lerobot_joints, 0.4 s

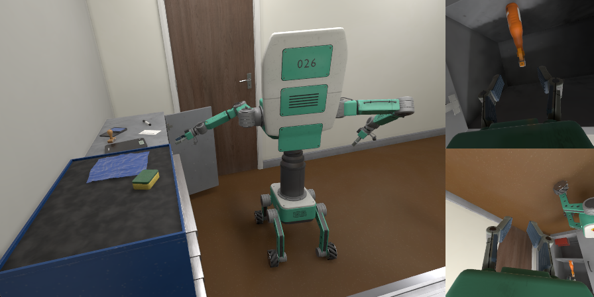R joints 81 111 65 111 -68 -37 -62, 281 -588 593, 37 34 -87, -67 75 0, 31. L joints 86 -8 -69 95 26 -3 72, 408 779 719, -4 93 -38, -100 -5 0, 64. Torso joints 115. Base. Camera -1530 542 1439, 92 -5 -39, -9 -99 -8
{"right_j1.pos": 80.9, "right_j2.pos": 110.5, "right_j3.pos": 64.5, "right_j4.pos": 110.6, "right_j5.pos": -68.1, "right_j6.pos": -37.4, "right_j7.pos": -61.7, "right_grip.pos": 27, "left_j1.pos": 85.5, "left_j2.pos": -7.8, "left_j3.pos": -68.7, "left_j4.pos": 95.4, "left_j5.pos": 25.9, "left_j6.pos": -2.9, "left_j7.pos": 72.3, "left_grip.pos": 55, "t1.pos": 115.4, "forward.pos": 0.0, "left.pos": 0.0, "turn_left.pos": 0.0}

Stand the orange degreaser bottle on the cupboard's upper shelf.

{"done": true}
